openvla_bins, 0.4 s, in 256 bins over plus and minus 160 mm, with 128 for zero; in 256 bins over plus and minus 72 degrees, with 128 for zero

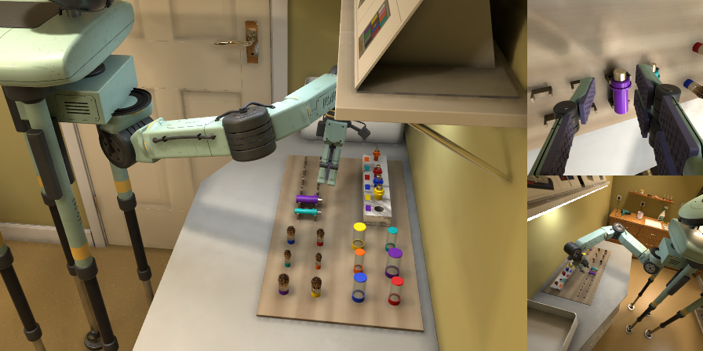R 166 0 1351, -14 95 27, -19 24 -95, 39. Base. Camera 868, -3 -82 -57

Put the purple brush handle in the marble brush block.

110 140 133 125 121 139 82 128 128 128
